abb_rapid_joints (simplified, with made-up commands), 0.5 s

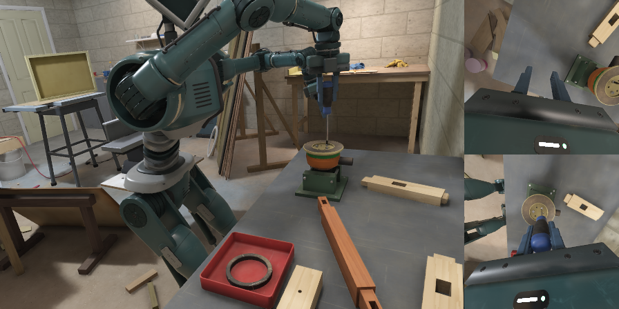R joints 125 -9 -117 66 -45 79 139, 458 91 1049, 0 0 -100, 97 23 0, 28. L joints 92 69 -89 119 78 -82 -130, 450 294 954, 31 1 -95, -1 -100 -1, 38. Torso joints 357. Base. Camera 468 -843 1227, -31 89 -34, 95 29 -10
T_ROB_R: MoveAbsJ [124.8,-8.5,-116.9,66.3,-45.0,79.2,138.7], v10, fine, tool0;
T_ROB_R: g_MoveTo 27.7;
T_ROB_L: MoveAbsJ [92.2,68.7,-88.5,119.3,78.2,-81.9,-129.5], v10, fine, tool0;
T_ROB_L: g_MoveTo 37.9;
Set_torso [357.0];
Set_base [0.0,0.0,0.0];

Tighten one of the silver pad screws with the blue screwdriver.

T_ROB_R: MoveAbsJ [119.8,-6.2,-108.4,65.8,-54.0,84.4,89.0], v80, fine, tool0;
T_ROB_R: g_MoveTo 0.2;
